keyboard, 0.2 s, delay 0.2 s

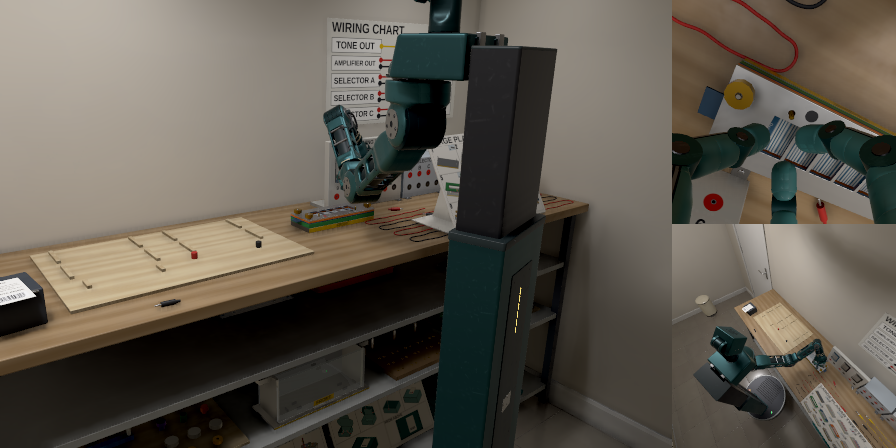R 66 407 1673, 1 100 3, -83 2 -56, 22, tips 0 -20 152, 16 9 151, -16 9 151. Base. Camera 503, 1 29 96, 100 -2 0

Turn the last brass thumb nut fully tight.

> a30 f8 s23 q16 z9
